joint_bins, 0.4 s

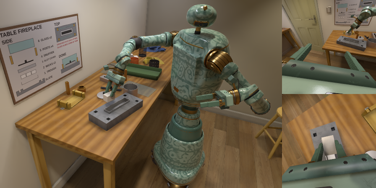R joints 94 7 -93 68 -131 73 21, 632 32 160, 45 22 -87, 43 -90 0, 37. L joints -34 38 73 130 -88 74 -74, 327 451 301, 87 -42 -26, -49 -83 -29, 110. Torso joints 340. Base. Camera 885 1047 761, -35 -79 -50, -92 38 6

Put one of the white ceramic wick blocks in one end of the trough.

119 118 127 115 130 116 115 68 128 128 128 128 128 128 128 255 128 128 128 128
